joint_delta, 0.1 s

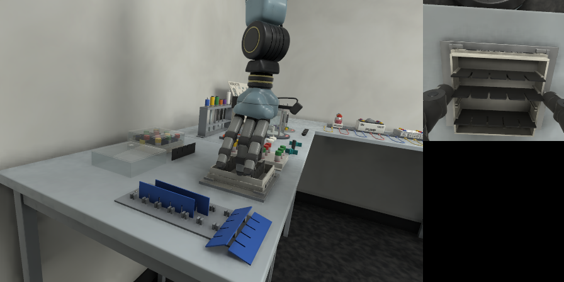R joints 1 65 6 124 36 -9 -124, 501 44 62, -1 0 -100, -1 100 0, 120, tips 0 -66 180, 30 124 157, 0 77 178, -30 125 156. Torso joints 786. Camera 352 608 235, 41 -88 -23, -89 -44 9

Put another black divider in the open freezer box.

R501503501498498498500485t500511501i500500500m500485503r500501499
